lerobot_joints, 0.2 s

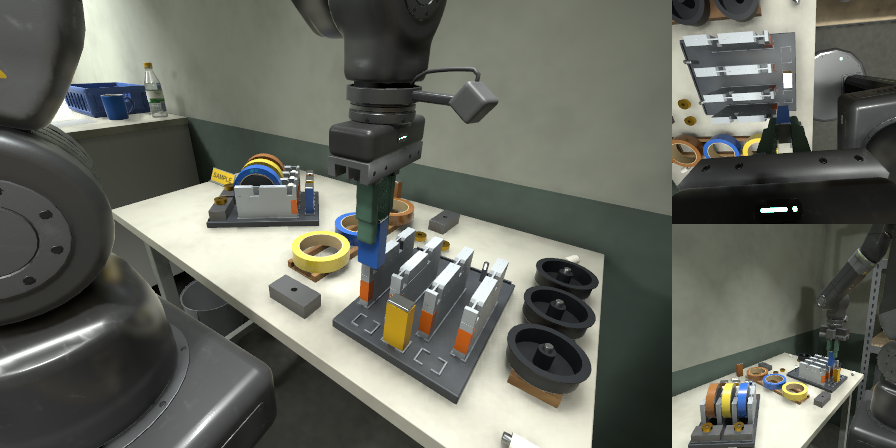R joints 19 16 119 0 45 76, 314 -156 159, 1 0 -100, -100 9 -1, 17. Torso joints 463. Base. Camera 21 -290 331, 75 47 -46, 54 -84 1
{"j1.pos": 19.1, "j2.pos": 15.8, "j3.pos": 118.7, "j4.pos": 0.4, "j5.pos": 45.3, "j6.pos": 75.9, "grip.pos": 16, "t1.pos": 463.1, "forward.pos": 0.0, "left.pos": 0.0, "turn_left.pos": 0.0}

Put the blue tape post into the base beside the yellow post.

{"j1.pos": 20.0, "j2.pos": 20.2, "j3.pos": 121.6, "j4.pos": 0.3, "j5.pos": 38.3, "j6.pos": 77.0, "grip.pos": 0, "t1.pos": 463.2, "forward.pos": 0.0, "left.pos": 0.0, "turn_left.pos": 0.0}
